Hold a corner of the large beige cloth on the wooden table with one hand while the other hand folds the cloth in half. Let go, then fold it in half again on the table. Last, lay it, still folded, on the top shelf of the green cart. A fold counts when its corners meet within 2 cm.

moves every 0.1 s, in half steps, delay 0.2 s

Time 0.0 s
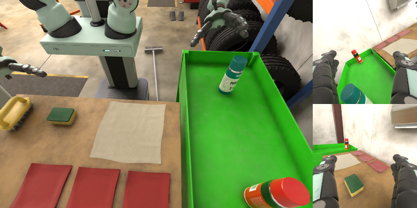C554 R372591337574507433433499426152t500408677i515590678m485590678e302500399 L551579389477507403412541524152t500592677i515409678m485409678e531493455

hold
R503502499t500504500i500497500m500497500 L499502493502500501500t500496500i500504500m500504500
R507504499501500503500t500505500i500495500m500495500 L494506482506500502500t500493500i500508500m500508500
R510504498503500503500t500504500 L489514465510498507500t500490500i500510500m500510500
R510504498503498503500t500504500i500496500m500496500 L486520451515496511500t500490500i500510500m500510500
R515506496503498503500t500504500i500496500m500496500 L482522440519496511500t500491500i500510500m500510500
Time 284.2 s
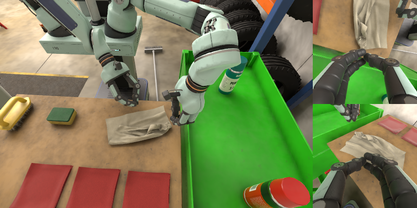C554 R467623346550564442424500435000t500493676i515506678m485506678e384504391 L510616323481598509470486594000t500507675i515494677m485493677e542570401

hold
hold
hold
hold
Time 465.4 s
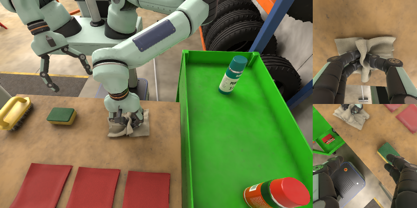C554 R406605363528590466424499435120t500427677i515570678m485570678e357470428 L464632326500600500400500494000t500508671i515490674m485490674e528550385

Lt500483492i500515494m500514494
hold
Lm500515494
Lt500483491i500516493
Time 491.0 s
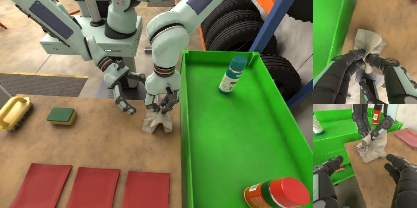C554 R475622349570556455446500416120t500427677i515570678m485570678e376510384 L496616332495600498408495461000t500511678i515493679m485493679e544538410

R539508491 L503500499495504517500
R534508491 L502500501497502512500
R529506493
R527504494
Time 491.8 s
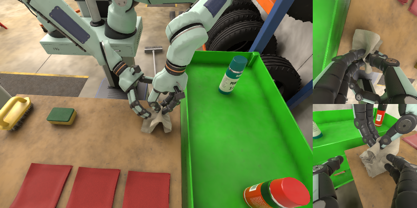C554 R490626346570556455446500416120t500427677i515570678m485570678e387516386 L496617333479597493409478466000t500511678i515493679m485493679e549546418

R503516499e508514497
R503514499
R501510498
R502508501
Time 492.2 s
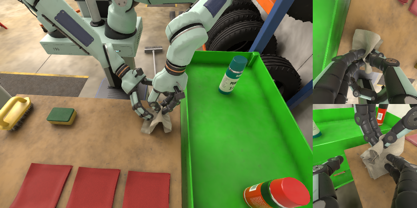C554 R492629346570556455446500416120t500427677i515570678m485570678e390519386 L496616333479597493409478466000t500511678i515493679m485493679e549546418

hold
hold
hold
R498502499 L494492499
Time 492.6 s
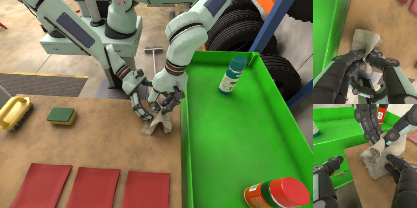C554 R492630346570556455446499416120t500427677i515570678m485571678e391520385 L496616333479597493409478466000t500511678i515493679m485493679e549546417

L487484499500502500500
R496502500 L483482499500504500500e496494494
R494502499 L483484499e498500495
R494502499m500499501 L483488499500502500500e496494494
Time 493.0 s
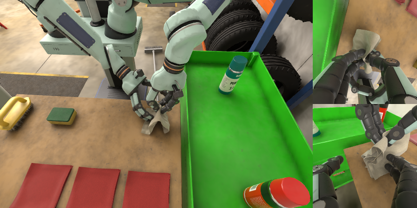C554 R492630346570556455446499416120t500427677i515570678m485571678e391520386 L494614332479597493408478467000t500511678i515493679m485493679e549545417

R494500499 L483492499500504500500e495494491
R489502500 L483496499500504500500
R487502499 L481498498500504500500
R480502500 L481502498500504500500
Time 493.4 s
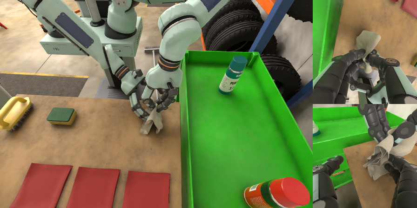C554 R491630346570556455446499416120t500428676i515570678m485570679e390520385 L491612332479597493408478469000t500511678i515493679m485493679e548544415

R476502501 L479504498501504498500
R472502499 L479504498501504498500
R468502497m500501499 L478504499
R468502499 L478506499500504500500
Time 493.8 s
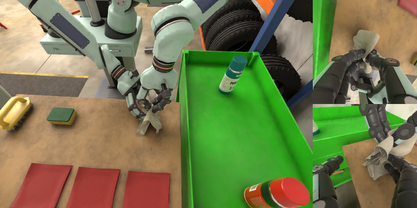C554 R487630346570556455446499416120t500427676i515570678m485570679e387519384 L487613332479598494406479472000t500511678i515493679m485493679e547544413

R468502499 L478506499501506498500
R468502497 L479508498500506496500
R467502497 L481508498500504496500e492506483
R468500499 L480510500502504496500
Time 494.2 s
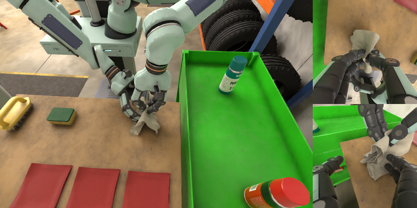C554 R480630345570556455446499416120t500427677i515570678m485571678e381518382 L482614332480598495405480475000t500511678i515493679m485493679e545544410

R468500499 L478512499502504496500
R466502498 L479512498500504496500
R464502498 L479512498499506497500
R464500498m500500501 L480512500501506498500
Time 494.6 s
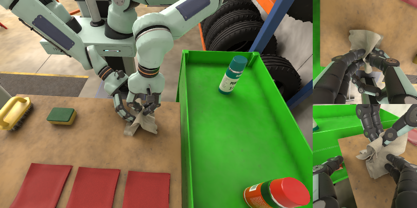C554 R473630345570556455446499416120t500427677i515570678m485571678e376518380 L478616331483599496404483478000t500511678i515493679m485493679e543544406

R466500498 L478514499502504496500
R466500498e474496495 L478514499500504496500
R466502498e474496495 L478514499500506496500
R466502498e472498494 L478514499502506496500
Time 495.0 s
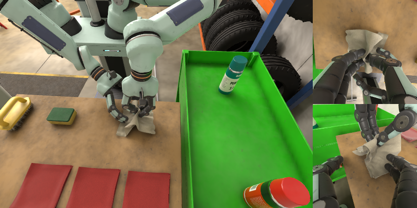C554 R467630344570556455446499416120t500427677i515570678m485571678e369517378 L475619331485599497403485481000t500511678i515493679m485493679e541545402

R466502498 L477514499502504496500
R465502496 L477514499500504496500e487514479
R466502498 L477516499500506496500e487516479
R466502498 L477518499500506496500
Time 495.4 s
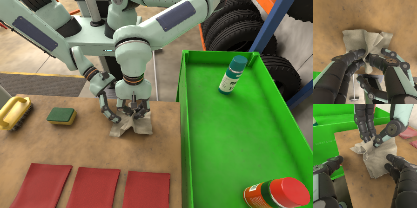C554 R459630344570556455446499416120t500427677i515570678m485571679e364516378 L469622331488599498402488485000t500511678i515493679m485493679e538545397

R466502498m500500499 L477518499500506496500
R466500498 L475518498500506496500
R468500497 L477516499502504496500
R481502498 L485510500501502498500
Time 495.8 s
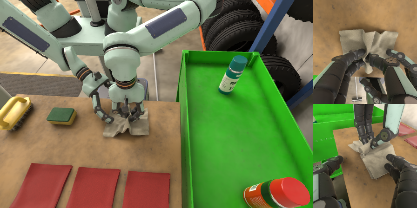C554 R453630344570556455447499416120t500427677i515570678m485570678e357516377 L465626331491600499401491488000t500511678i515493679m485493679e535548393

hold
R500500500
hold
Rm500500501
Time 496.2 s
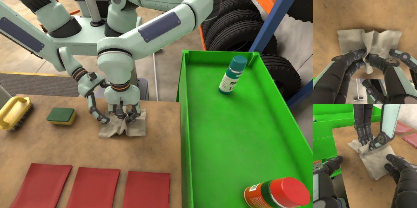C554 R448630343570556455446499416120t500427676i515570678m485571677e353515376 L462628331493600499401493490000t500511678i515493679m485493679e532548390

hold
L500500500501502498500t500489495i500508497m500509496
L500500500500502496500t500498497i500499498m500499497
L498500499501504494500t500508499i500489499m500489499
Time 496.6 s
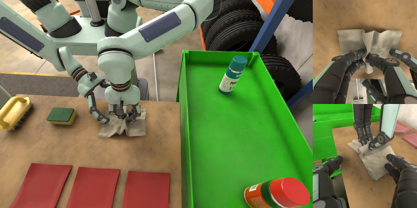C554 R448630343570556455446499416120t500427677i515570678m485571678e353515377 L462628331493600499401493490000t500511678i515493679m485493679e532548390

L498500499501504492500t500512499i500486499m500486499
L499498497501504492500t500512500i500487500m500487500
L500494500t500506500i500494500m500493500
L500486500499502497500m500498500
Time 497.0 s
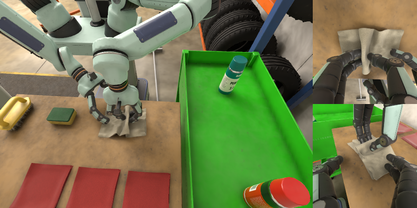C554 R448630343570556455446499416120t500427677i515570678m485571678e353515377 L462628330498600500400498493015t500520676i515482677m485482678e530547388

L503474499e496484500
R496502498 L503466499e498482504
R492502499 L505466498e497480503
R487500499 L506474496e498482504
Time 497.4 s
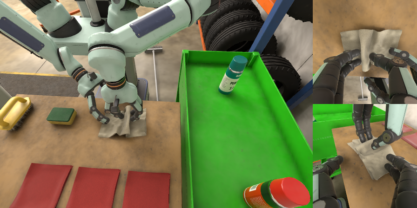C554 R448630343570556455446499416120t500427677i515570678m485571678e353515377 L462624330500600500400500494022t500523676i515478678m485478678e529544388

R485500500 L509486495e502490505
R483502499m500500499 L517496492e503500503
R485502500 L525502487e507508505
R489502500 L529506484e508512506
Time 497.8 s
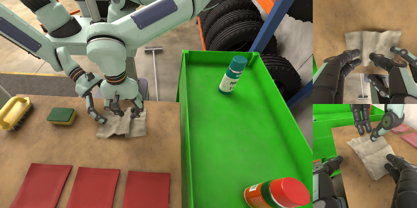C554 R446630343570556455446499416120t500427676i515570678m485570678e351515376 L464620329500600500400500494022t500523676i515478678m485478678e529540389

R492500499 L530508485e508512506
R496500500 L525510487e507514503
L517514492
Rm500501501 L509520495
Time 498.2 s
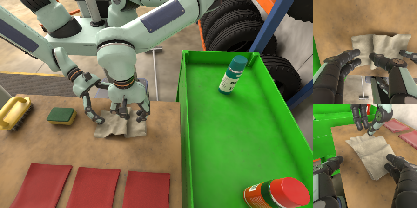C554 R444630343570556455446499416120t500427677i515570678m485570677e349515377 L469621327500600500400500494022t500523676i515478678m485478678e531542390

L506530496
L503534497
L503532499
L502526501
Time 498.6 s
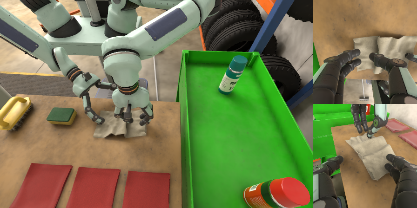C554 R443630343570556455446499416120t500427677i515570678m485571678e349515376 L472626325500600500400500494022t500523676i515478678m485478678e532546390

Rm500499500 L500522500e503520499
L500516500t500498500m500501500e501516498
Lt500495498i500503499m500503499e502508501
Lt500493498i500504499m500505499
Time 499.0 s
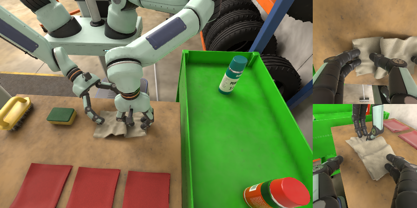C554 R443630343570556455446499416120t500427677i515570678m485571678e349515376 L472631325500600500400500494022t500523676i515478678m485478678e532550390

Lm500504499
Lt500498500m500502500
hold
Lt500501501i500500501
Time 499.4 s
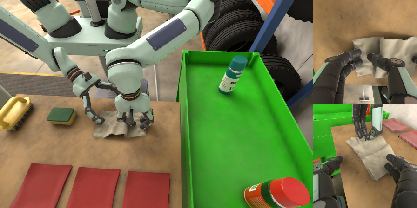C554 R443630343570556455446499416120t500427676i515570678m485571678e349515377 L472632325500600500400500494013t500517675i515482677m485483677e533551390

Lt500502501i500499501m500499501
L503500499
L507502499
Rm500499500 L511502500t500501501m500499501
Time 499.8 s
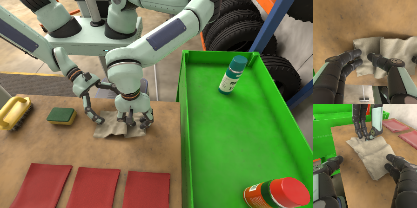C554 R443630343570556455446499416120t500427676i515570678m485571678e349515377 L472632325500600500400500494013t500518675i515482677m485483677e533551390

L515502500t500501501
L520502500
L522502501
L520502500
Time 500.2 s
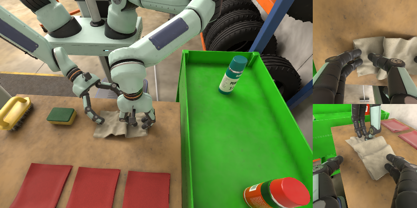C554 R443630343570556455446499416120t500427676i515570678m485571678e349515376 L474632325500600500400500494014t500519676i515482677m485483677e533551391

L520504500e508508508
L520504500e508508508
L522504501e508508508
L522504501
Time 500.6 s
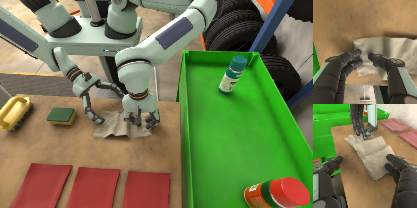C554 R443630343570556455446499416120t500427676i515570678m485571678e349515376 L479632325499600500400499494014t500519676i515482677m485483677e535551393

L521504502
L521504502
L520504500
L520504500
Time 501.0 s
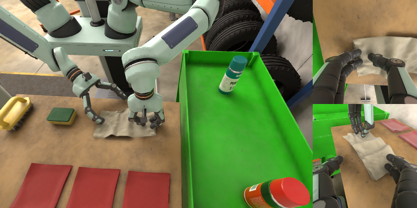C554 R443630343570556455446499416120t500427676i515570678m485571678e349515376 L483632325499600500400499494014t500519676i515482677m485483677e537552395

L518504499
L515504500
L511504500
hold
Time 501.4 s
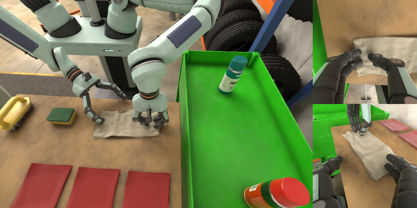C554 R443630343570556455446499416120t500427676i515570678m485571678e349515376 L486632325499600500400499494014t500519676i515482677m485483677e538551397

hold
hold
R500494500 L500500500
R500486500 L501494498
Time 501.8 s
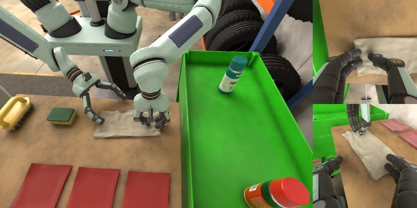C554 R443630343570556455446499416120t500427676i515570678m485571678e349515376 L488632325499600500400499494014t500520676i515482677m485483677e539551397

R502476501 L501484494e497498497
R506468502 L499478487
R517468507500496500500 L497482472
R529476514500492500500 L498488458t500503500i500497501m500496500
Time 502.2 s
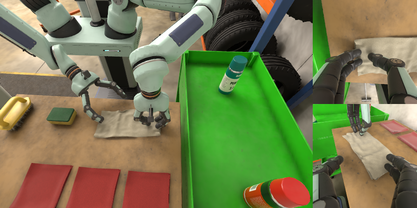C554 R443627343570556455446500416120t500427676i515570678m485570678e348513378 L488629325500600500400499494015t500520677i515482677m485482678e539551397

R540484517500490500500 L499494447
R545490522500490500500 L498498443e470512463
R549492523500490500500 L499502445e470518463
R549492523500490500500 L500506454e474518469
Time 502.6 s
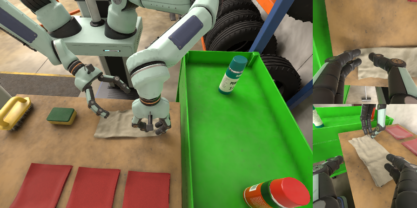C554 R449622346572556459450500413120t500427676i515570678m485570678e350509380 L488627317500600500400500494020t500522677i515480678m485479678e534550392

R549492523500490500500 L500512470
R549492523500490500500 L500518485
R547494522500490500500 L500514496
R546498520500492500500e535502504 L499510502
